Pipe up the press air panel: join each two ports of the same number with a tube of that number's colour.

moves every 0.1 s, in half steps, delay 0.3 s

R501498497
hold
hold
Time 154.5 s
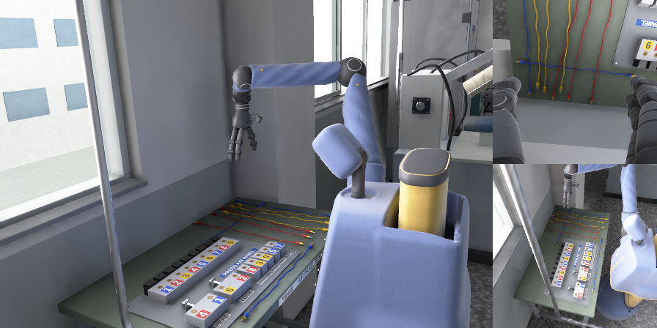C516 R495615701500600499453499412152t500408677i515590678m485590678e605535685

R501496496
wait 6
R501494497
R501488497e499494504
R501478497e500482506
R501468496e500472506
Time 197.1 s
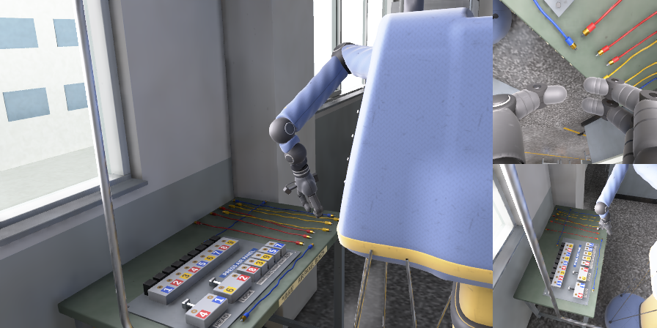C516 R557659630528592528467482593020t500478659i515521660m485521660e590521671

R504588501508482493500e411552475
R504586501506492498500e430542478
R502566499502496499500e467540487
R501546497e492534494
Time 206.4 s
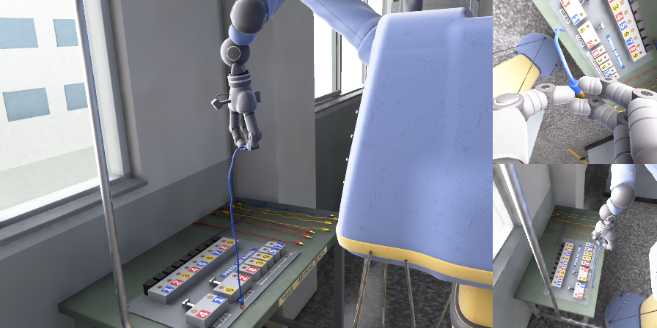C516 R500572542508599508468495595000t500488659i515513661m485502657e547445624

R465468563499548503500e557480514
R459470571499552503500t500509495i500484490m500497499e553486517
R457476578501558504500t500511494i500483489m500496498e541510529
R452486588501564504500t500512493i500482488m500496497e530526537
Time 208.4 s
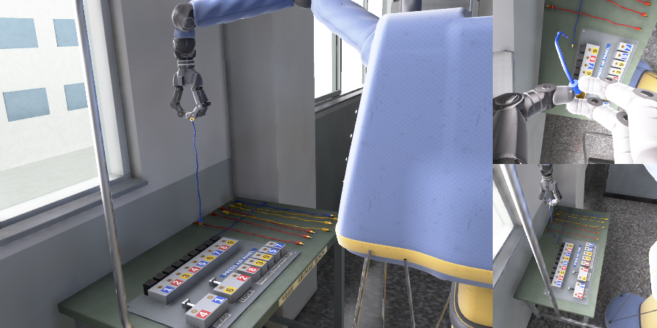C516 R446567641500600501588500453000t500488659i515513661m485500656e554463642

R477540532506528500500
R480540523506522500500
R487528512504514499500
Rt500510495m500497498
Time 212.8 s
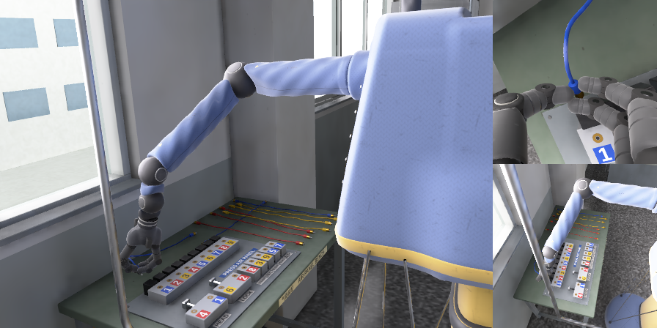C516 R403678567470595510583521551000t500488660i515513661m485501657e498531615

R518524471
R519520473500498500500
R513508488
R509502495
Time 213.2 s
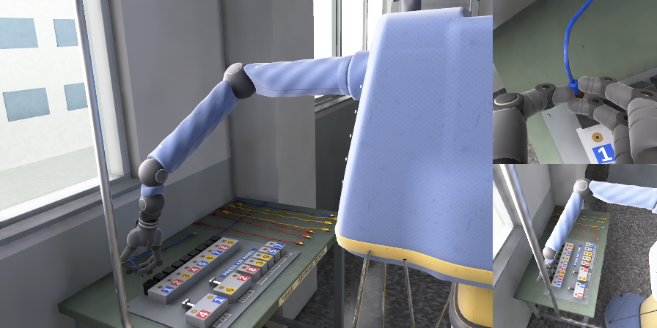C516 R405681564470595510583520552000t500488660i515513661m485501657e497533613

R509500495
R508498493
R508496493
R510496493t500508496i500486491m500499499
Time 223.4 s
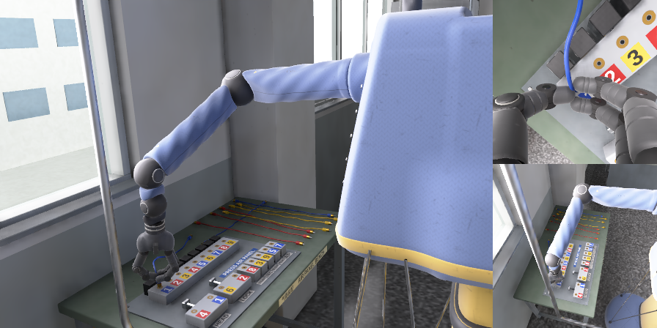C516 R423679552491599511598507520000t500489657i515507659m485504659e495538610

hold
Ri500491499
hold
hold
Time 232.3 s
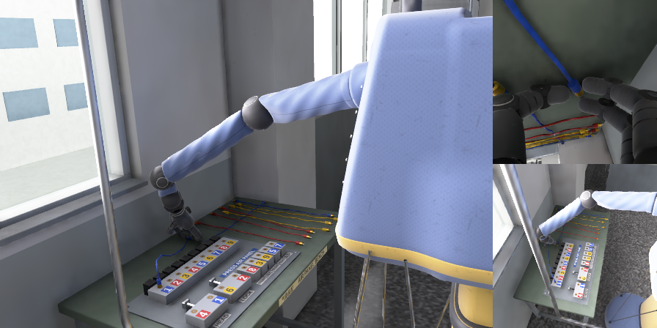C516 R433695663515584552422478558010t500483659i515518659m485514660e512561625

Rt500504500
Rt500504500i500501501
Rt500502498i500497499m500497498
Rt500510492i500490495m500491494
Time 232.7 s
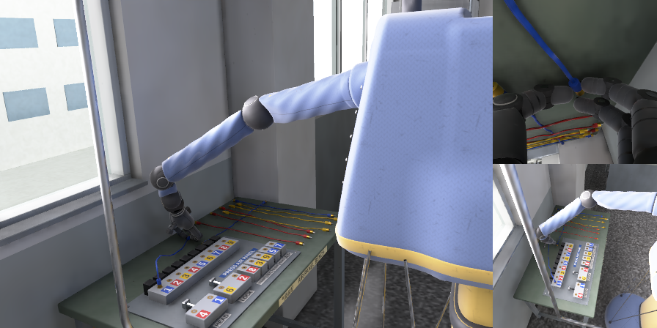C516 R433694663514584552422477558003t500488659i515517659m485508660e512561625

Rt500517487i500483492m500485490
Rt500519486i500480491m500486491
Ri500480491m500488493
Rt500517488i500479491
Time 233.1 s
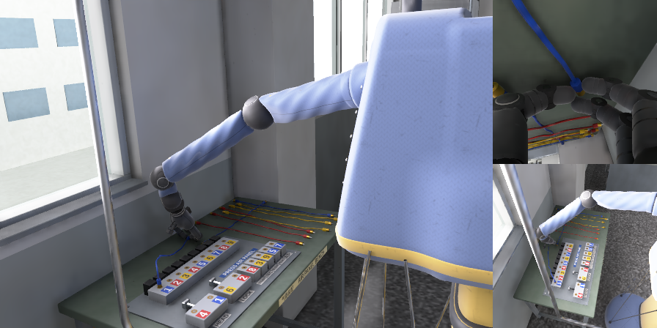C516 R433695663514584552422477558000t500490657i515518659m485503657e512561625

Rm500489493
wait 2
R502486493498498501500t500515490i500481492m500490494
R501468491496492499500t500513492i500484494m500493496
R495440485488480502500t500512493i500485494m500494497e528446544
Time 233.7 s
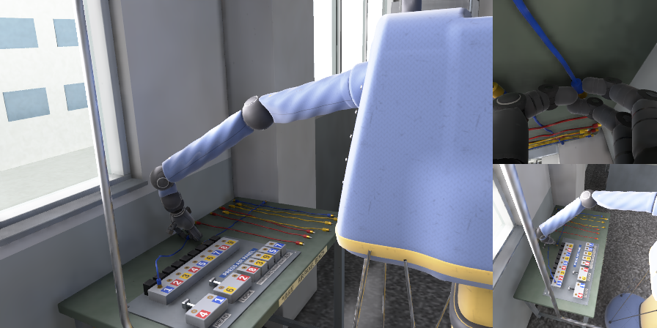C516 R433695663514584552422477558000t500492657i515518659m485500656e512561625

R490418474478466505500t500509494i500488495m500496498e550424566
R482406464474454504500t500510493i500488494m500495497e561418569
R478406455471444503500m500496497e561426561
R471428448474436498500t500509494e544446541
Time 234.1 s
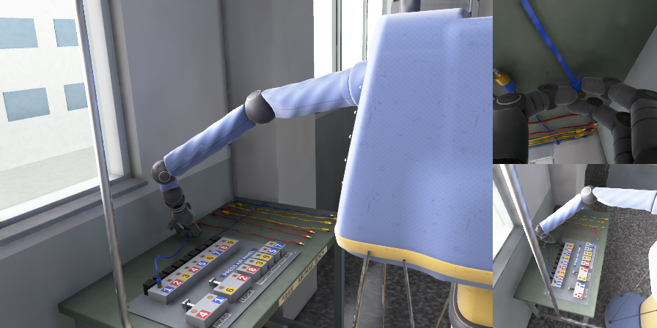C516 R432686661507587548416479550000t500491658i515516660m485500657e520549636

R466450446480432496500e525462521
R463468440486432494500e511472507
R460470439488432495500t500508494m500496497e495476497
R465474435489430493500t500508495e484478490
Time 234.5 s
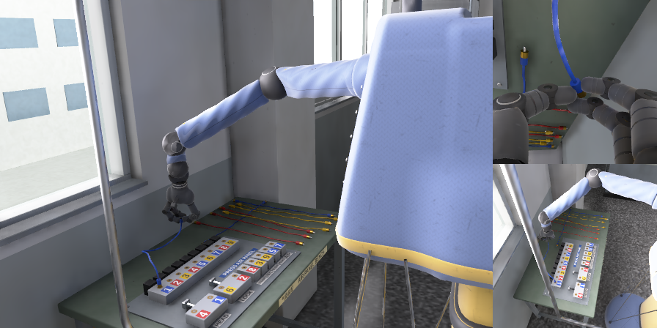C516 R426669651490595530402486512000t500491658i515516660m485501658e530535646

R465470440489430493500i500489495e479476486
R466472437491430490500m500497498e467480475
R466474437493430490500e458478467
R463472436495430491500
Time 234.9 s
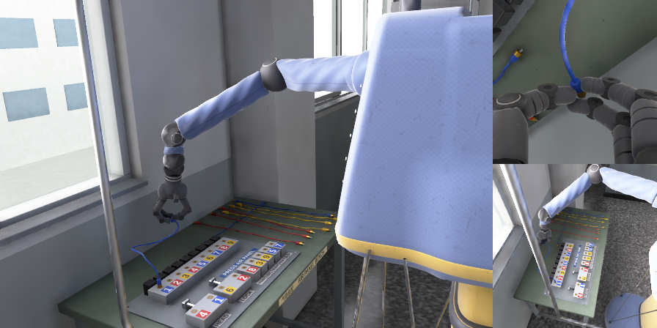C516 R418664637484598515408490461000t500491658i515516660m485501657e527528644

R466474437496430489500
R468474437498432488500
R468476437501432489500
R468482439503432489500e437500434
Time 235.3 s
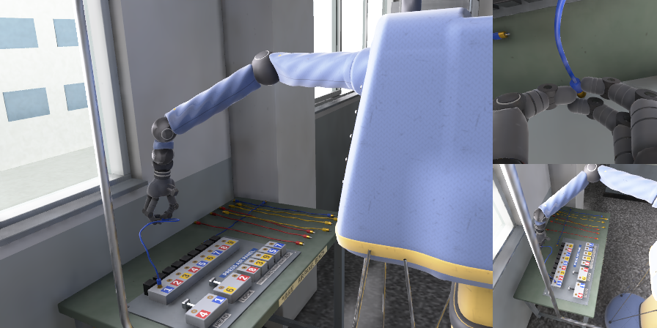C516 R410659623487599502441494419000t500491658i515516660m485501658e517522636

R470486438505432488500e436510428
R473496439505432490500e436514423
R473500439508430491500e441520424
R477508440508430491500e446528427
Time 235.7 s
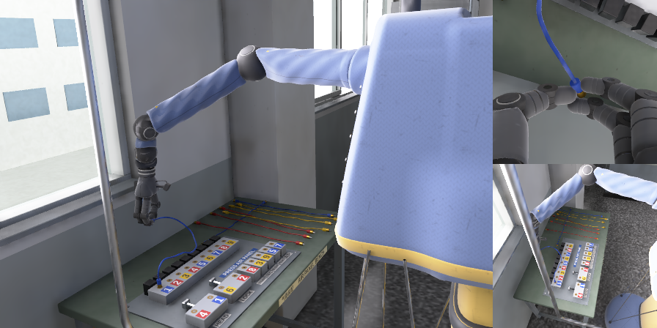C516 R403655610496600498490498401000t500491658i515516660m485501658e504519622

R480516443510432493500e451528431
R481520447511432495500e458532438
R483528447511430496500e466538444
R484528448512432498500e469528449
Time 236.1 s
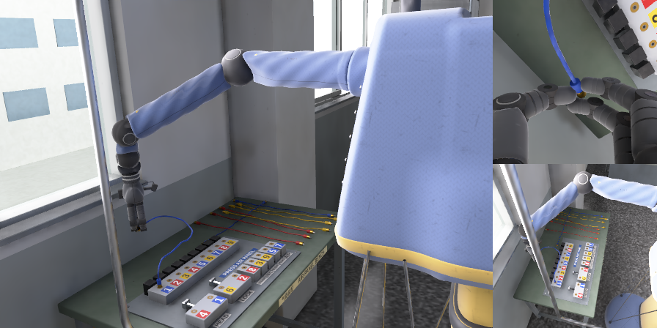C516 R397656597503600503542501409000t500491658i515516660m485501658e493522607

R483530447512432498500
R483528447513430500500e476522457
R486532448511430503500
R485530452509432503500e489518478
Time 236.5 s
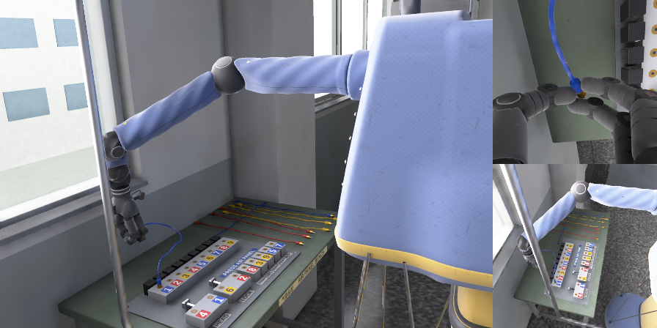C516 R393663586502599513583506444000t500491658i515516660m485501658e487526596

R489528451510434505500e495520489
R504528451509436508500t500507496i500489494e504512513
R522524456505440511500e520518544
R542524460501446510500
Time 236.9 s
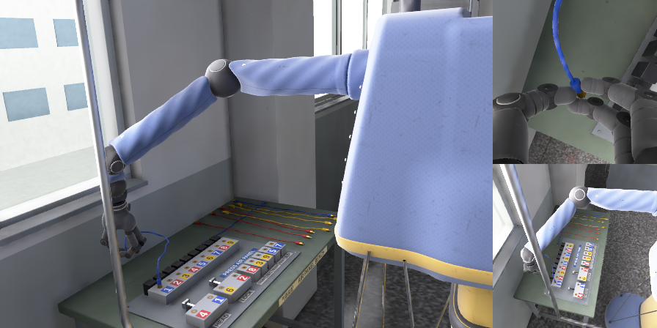C516 R389670575492598520599509495000t500491658i515516660m485501658e485529592

R556520464497452511500
R549510470497464509500e543522572
R537508478496476508500e532528557
R519506488497488503500e517510526
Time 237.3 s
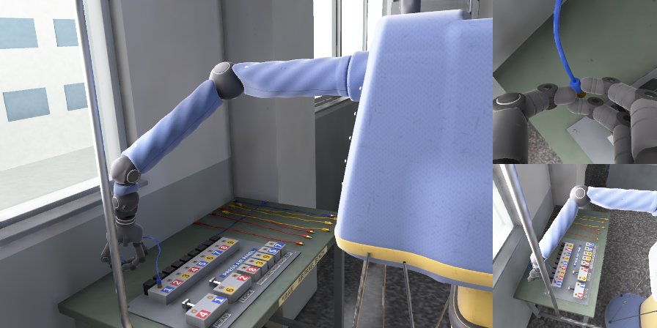C516 R395676566477596516591516539000t500491658i515516660m485501658e491528603

R506500492498496501500t500506496m500498498e502504508
Rt500507496i500492497m500498499e499508503
Rt500504497i500494498m500500501
R502496499
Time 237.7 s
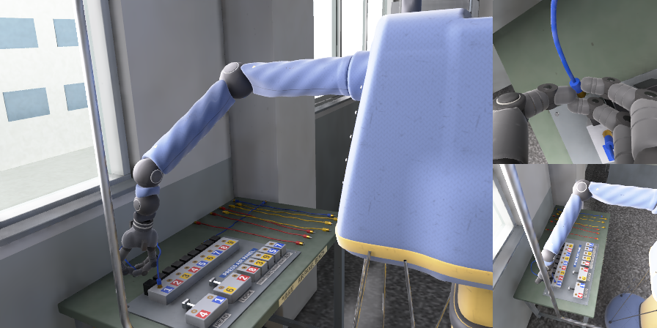C516 R401678562470595510583520553000t500491658i515516660m485501658e495531610

hold
Rm500499499
Rt500506497
Rm500498499
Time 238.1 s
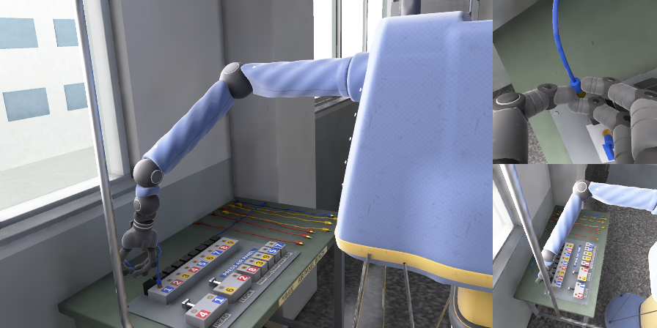C516 R401678562470595510583520552000t500490658i515516660m485502659e496531611

Rt500504498m500499500
Rt500504497
R503500497
R514514490
R522524485
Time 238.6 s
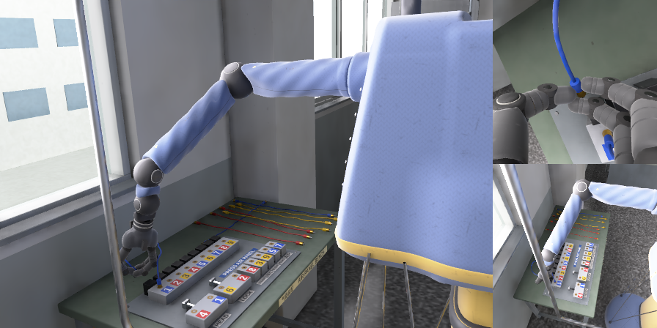C516 R401678562470595510583520552000t500490659i515516660m485502659e495531611

R519518488
R512508492
R508502491
R508498491
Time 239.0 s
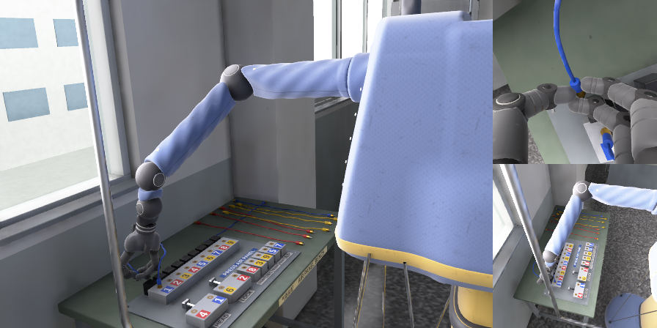C516 R404682560470595510583520552000t500490659i515516660m485502659e496534611

R508496493t500505497m500499499
R507498496
R508498493t500506496i500493497m500498499
R510498491t500507496i500492497
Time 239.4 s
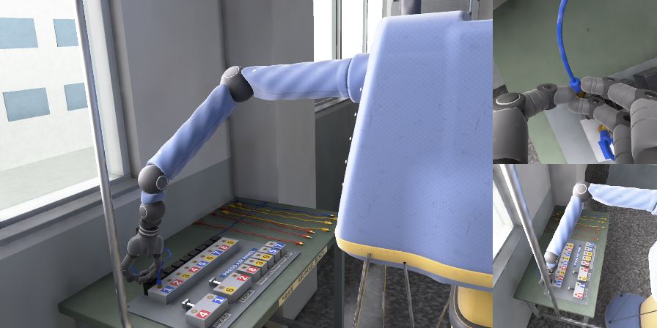C516 R406683559470595510583520552000t500490659i515516660m485502659e496534611

R508494493t500508495i500491496m500497498
R508492493t500510494i500490496m500496498
R510492493t500511493i500489495m500495497
R508494493
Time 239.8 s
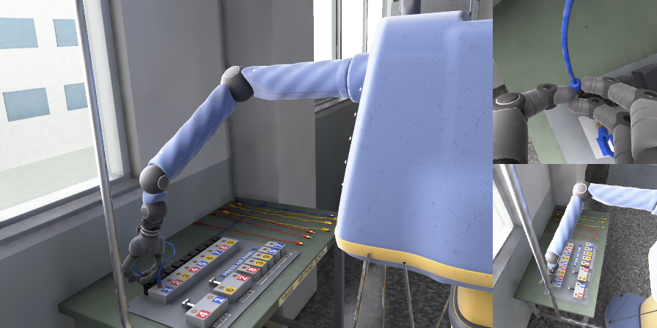C516 R407683558470595510583521552000t500490659i515516661m485501658e496534611

R506494494i500488494
Rt500512493
hold
hold
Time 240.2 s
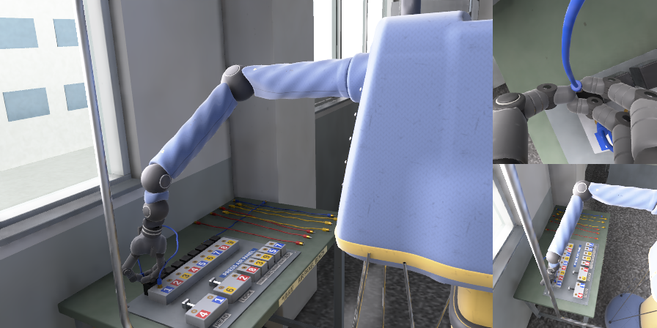C516 R408682558470595510583521552000t500490659i515517662m485500658e496533612

hold
hold
R503494497
R503490497
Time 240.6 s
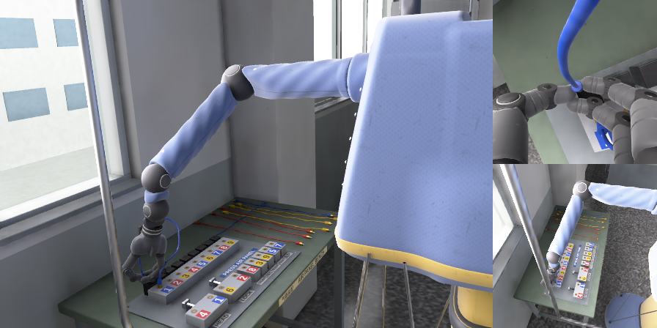C516 R409682558470595510583521552000t500490659i515517662m485500658e496533612

R503484497
R503480497
R503484497
Rt500510493i500488494
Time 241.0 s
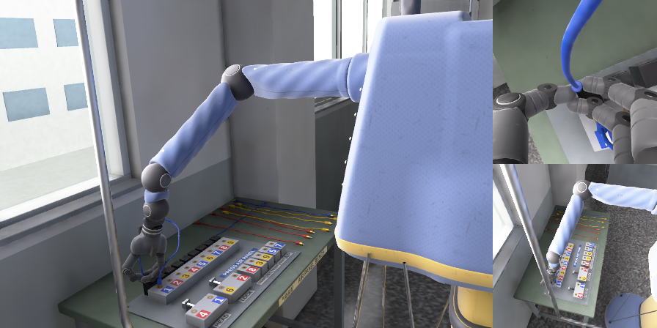C516 R409681558470595510583521552000t500490659i515517662m485500658e497532612

Rt500506496i500491496m500498499
Rt500505497i500492497m500499500
hold
Rt500506496
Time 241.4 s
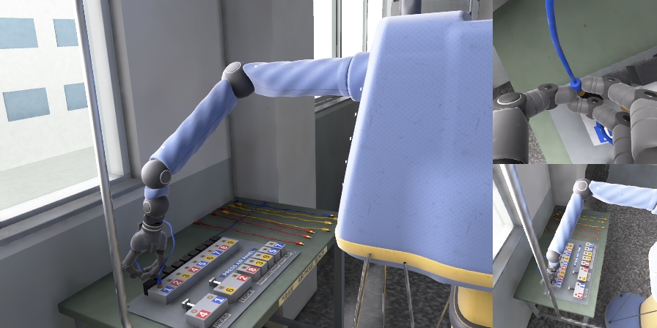C516 R409679558470595510583521552000t500491659i515517661m485501658e497531612

R508492500504500499500t500509494i500490495m500496497
R520486504507500496500t500511492i500488494m500494496
R525482507509500495500
R525482507509500495500
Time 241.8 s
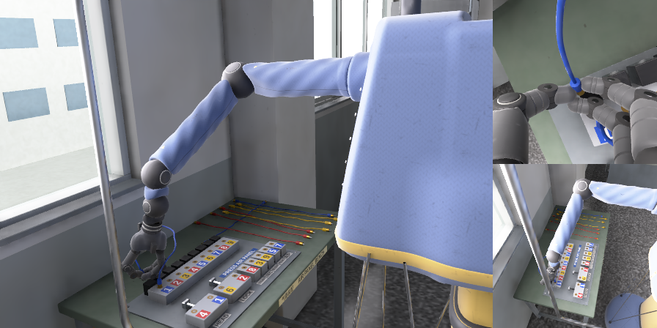C516 R409679558470595510583520552000t500490659i515516661m485501659e497531612

R518486503
hold
hold
hold
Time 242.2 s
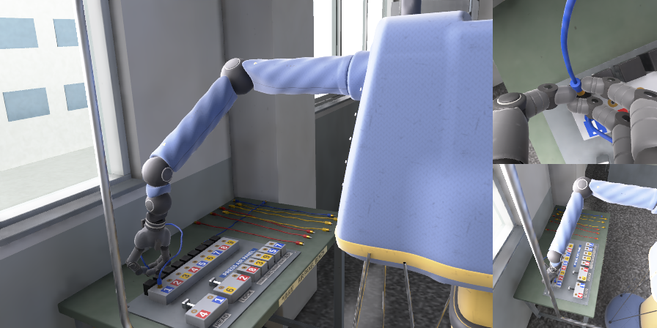C516 R414675560473595515583515554000t500491659i515517661m485500658e496527612

hold
hold
hold
R487498504
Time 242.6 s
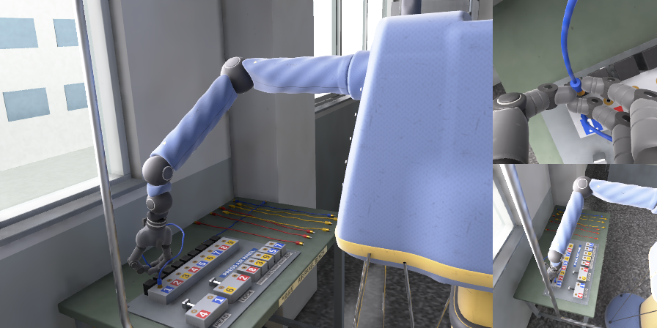C516 R414675560474595516583514554000t500491659i515517661m485500658e496527612

R469500509499500503500t500510494i500489495m500496498
R456506507495500504500t500508494i500490495m500497498e494514494
R449510505493500504500t500508495m500498499
R456508501494500506500
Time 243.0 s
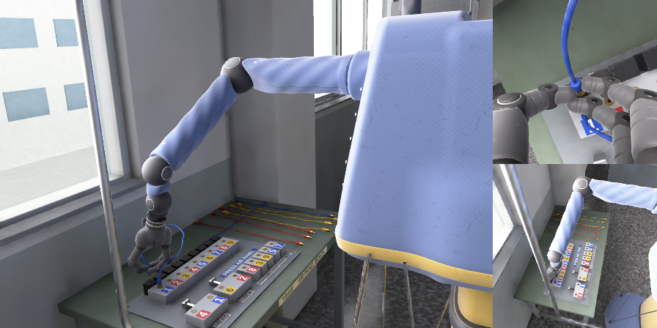C516 R412675561473595515583515554000t500491659i515517661m485500658e496528611

R469504501495500506500m500497498
R485500500t500509494i500489495m500496498e507530510
R497498499t500506496i500492496m500498499
Rm500499499
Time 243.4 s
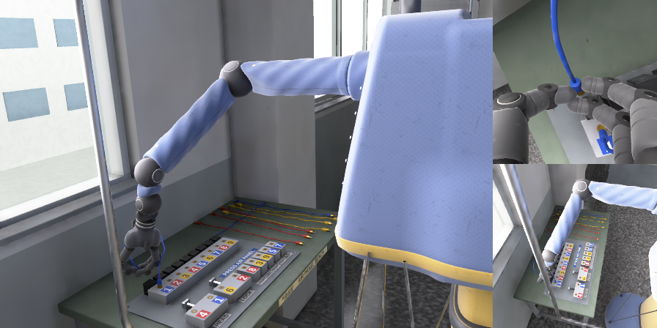C516 R402678562471595511583519553000t500491659i515517661m485501659e495531610

hold
hold
hold
hold
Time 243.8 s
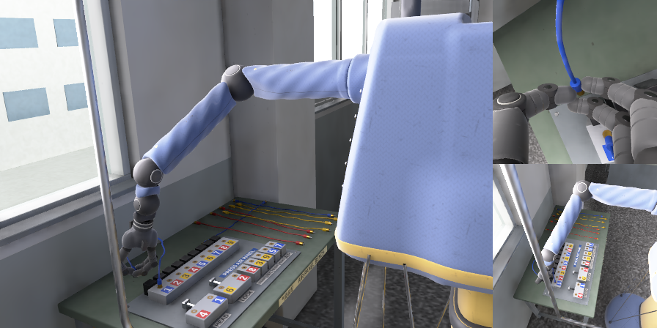C516 R401678562470595510583520553000t500490659i515516661m485501659e496533612

hold
hold
hold
R517510488
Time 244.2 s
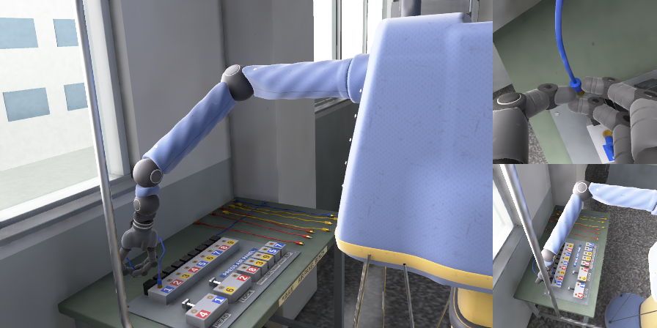C516 R401678562470595510583521553000t500490659i515517661m485501659e496533612

R531522480
R528520483
R515508489
R510502493
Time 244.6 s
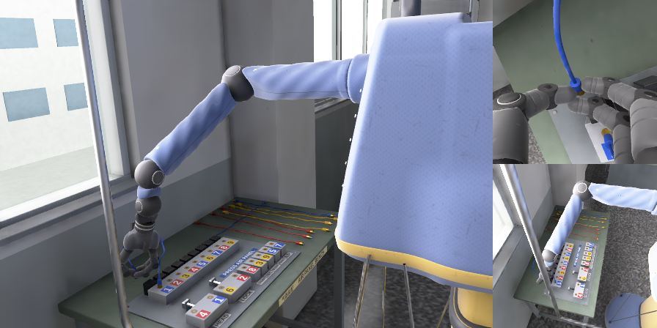C516 R404681560470595510583521553000t500490659i515517661m485501659e496535612

R508500493
R506498494
R506498494
R508498493
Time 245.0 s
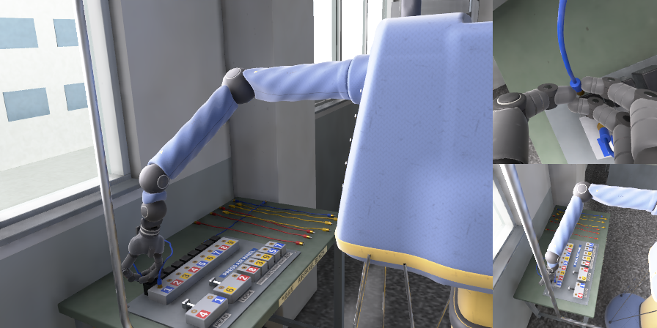C516 R407682559470595510582521553000t500490659i515517661m485501659e497536612

R508498493m500498499
R508496493t500508495i500491496m500497499
R508496493t500509494i500489495m500496498
R506496494t500511493m500496497
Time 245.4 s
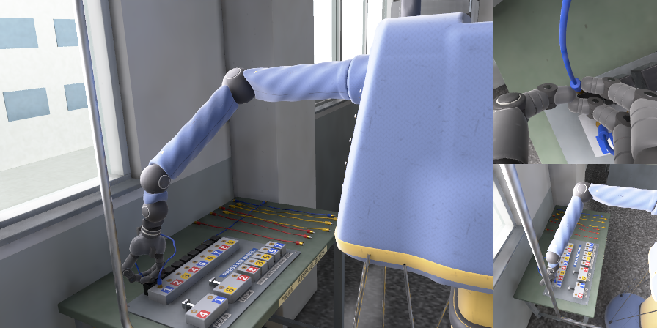C516 R408682558470595510582521553000t500490660i515517661m485501659e497536613

R507496496t500512492i500487494m500495497
R505496496
Rm500495497
Ri500487493
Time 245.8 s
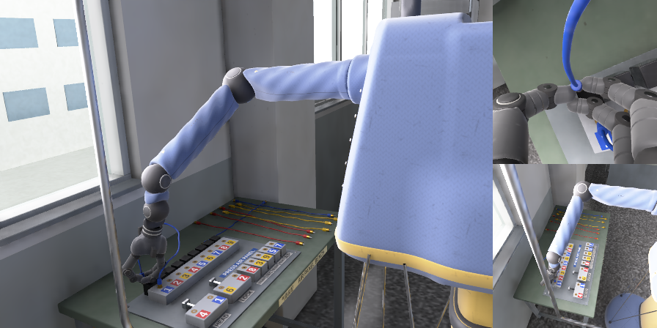C516 R409682558470595510582521553000t500490660i515517662m485500658e497536613

hold
hold
hold
R503494497
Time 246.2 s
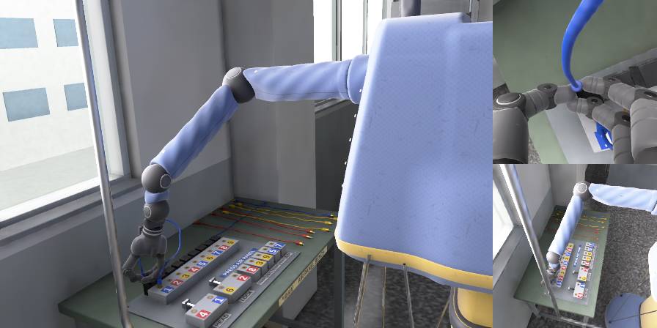C516 R409682558470595510582521553000t500490660i515517662m485500658e497536613

R503490497
R503484497
R503478495
hold
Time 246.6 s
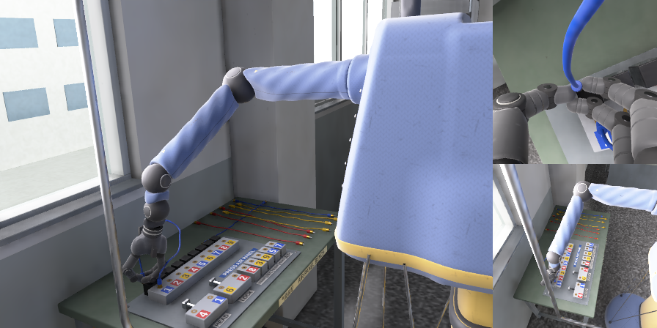C516 R409681558470595510582521553000t500490660i515517662m485500658e497535613

R501492497t500510493i500488494m500496497
Rt500507496i500491496m500499499
Rt500505497i500493497
Rm500499500
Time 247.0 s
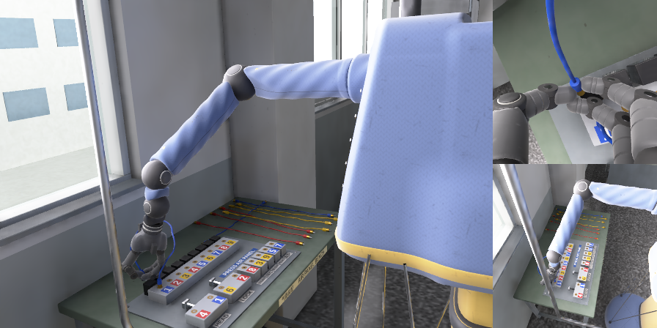C516 R409679557470595510582521553000t500491659i515516661m485500658e498534614

Rt500506496i500492496m500499499
R509490501503500497500t500509494i500490495m500496498
R520484504507500496500t500511492i500488494m500494496
R525482505507500496500
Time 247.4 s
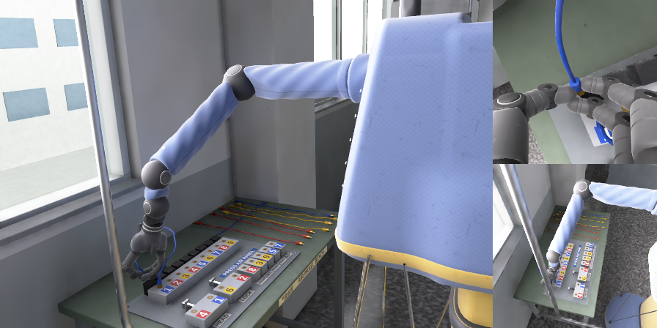C516 R409679557470595510582521553000t500490659i515517661m485501659e498534614

R523482506507500496500
R516486503505500496500
hold
hold
